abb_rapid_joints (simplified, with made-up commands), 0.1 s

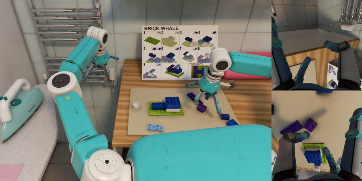R joints 94 56 -61 114 95 -92 -40, 441 -144 88, 16 8 -98, -48 88 0, 46, tips 0 -30 123, 91 0 113, 0 30 123, -97 0 108. L joints 100 48 -66 54 -97 87 62, 682 280 140, 36 0 -93, 77 56 30, 46, tips 0 30 123, 96 0 108, 0 -30 123, -96 0 109. Torso joints 298. Base. Camera -261 229 667, 81 -10 -58, -13 -99 -1
T_ROB_R: MoveAbsJ [93.5,56.1,-61.2,114.0,95.4,-92.3,-39.7], v10, fine, tool0;
T_ROB_R: g_MoveTo 46.0;
T_ROB_R: Set_thumb [0.0,-29.8,123.2];
T_ROB_R: Set_index [90.9,0.0,113.2];
T_ROB_R: Set_middle [0.0,29.5,123.5];
T_ROB_R: Set_ring [-96.7,0.0,108.2];
T_ROB_L: MoveAbsJ [99.6,47.9,-66.4,54.4,-96.6,86.7,62.0], v10, fine, tool0;
T_ROB_L: g_MoveTo 46.2;
T_ROB_L: Set_thumb [0.0,29.9,123.3];
T_ROB_L: Set_index [96.2,0.0,108.3];
T_ROB_L: Set_middle [0.0,-29.7,123.2];
T_ROB_L: Set_ring [-95.9,0.0,108.5];
Set_torso [298.1];
Set_base [0.0,0.0,0.0];

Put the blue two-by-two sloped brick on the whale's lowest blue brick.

T_ROB_R: MoveAbsJ [91.1,63.8,-61.5,115.4,102.9,-93.4,-24.5], v400, fine, tool0;
T_ROB_R: Set_thumb [0.0,-29.9,123.2];
T_ROB_R: Set_index [93.7,0.0,110.4];
T_ROB_R: Set_middle [0.0,29.7,123.4];
T_ROB_R: Set_ring [-96.6,0.0,108.4];
T_ROB_L: MoveAbsJ [99.4,47.8,-66.5,54.4,-96.7,86.5,62.0], v10, fine, tool0;
T_ROB_L: g_MoveTo 46.0;
T_ROB_L: Set_thumb [0.0,30.0,122.9];
T_ROB_L: Set_index [95.5,0.0,108.9];
T_ROB_L: Set_middle [0.0,-29.8,123.2];
T_ROB_L: Set_ring [-95.8,0.0,108.5];
Set_torso [299.3];
Set_base [-0.1,0.0,0.0];
